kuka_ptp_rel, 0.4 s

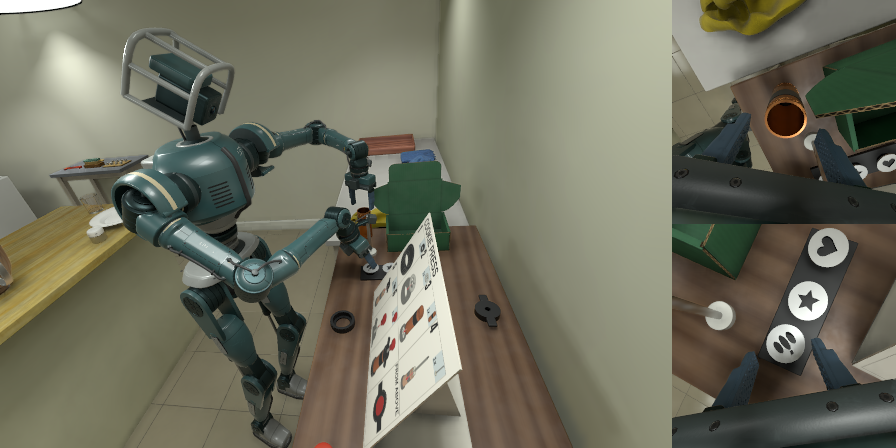R joints 57 2 -76 82 -133 74 21, 459 129 65, 23 32 -92, 80 -60 -1, 63. L joints 61 77 -68 117 -98 88 111, 373 355 146, -1 0 -100, 95 -31 0, 75. Torso joints 488. Base. Camera 771 -648 698, -40 77 -50, 91 39 -13

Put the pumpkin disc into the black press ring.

R: PTP_REL {A1 -1.60, A2 -1.71, A3 -1.32, A4 -5.33, A5 -1.06, A6 -4.02, A7 -1.83}
L: PTP_REL {A1 0.01, A2 -0.01, A3 0.00, A4 0.04, A5 -0.01, A6 0.02, A7 0.05}
